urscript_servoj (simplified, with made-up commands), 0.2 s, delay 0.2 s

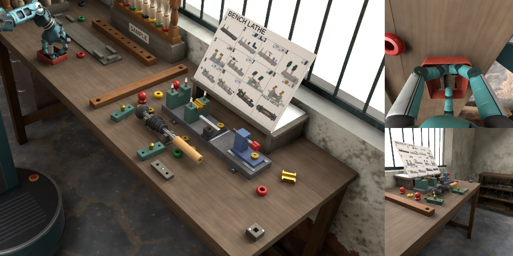R joints -123 24 57 -33 -58 -117, -132 415 18, -3 -3 -100, -31 -95 4, 35, tips 0 -6 148, 5 3 149, -57 33 153. Torso joints 813. Base. Camera 1542 -316 1093, -56 54 -64, 65 76 7
servoj([-2.1411, 0.4142, 0.9907, -0.5800, -1.0191, -2.0409])
rq_move(195)
set_thumb([0.000, -0.006, 0.148])
set_index([0.005, 0.003, 0.149])
set_middle([-0.057, 0.033, 0.153])
set_torso([0.813])
set_base([0.000, 0.000, 0.0000])

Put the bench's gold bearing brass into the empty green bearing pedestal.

servoj([-2.0934, 0.2910, 1.3311, -0.5356, -1.2133, -2.1527])
rq_move(170)
set_thumb([0.000, 0.011, 0.137])
set_index([-0.020, -0.011, 0.128])
set_middle([-0.056, 0.032, 0.153])
set_base([0.000, 0.000, 0.0002])
